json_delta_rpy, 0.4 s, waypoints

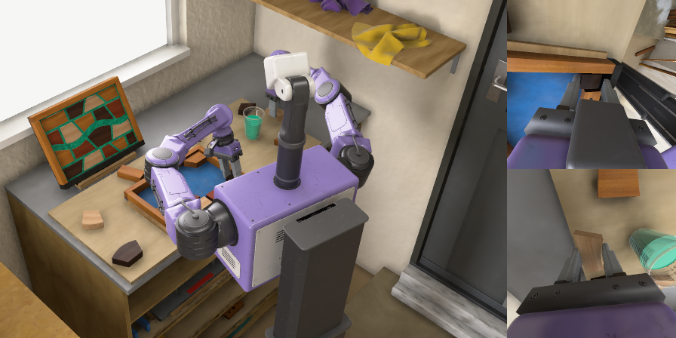R 653 -425 82, 0 0 -100, -24 97 0, 39. L 460 -110 56, -31 -8 -95, -92 -24 32, 41. Base. Camera -858 768 1457, 61 -45 -65, -55 -83 5

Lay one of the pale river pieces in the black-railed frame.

{"right": {"position": {"x": 0.0, "y": -0.3, "z": 0.5}, "rotation": {"roll": 0.1, "pitch": 0.1, "yaw": -0.1}, "grip": 0.39}, "left": {"position": {"x": -9.8, "y": -2.3, "z": 0.2}, "rotation": {"roll": -0.3, "pitch": 1.0, "yaw": 0.0}}}
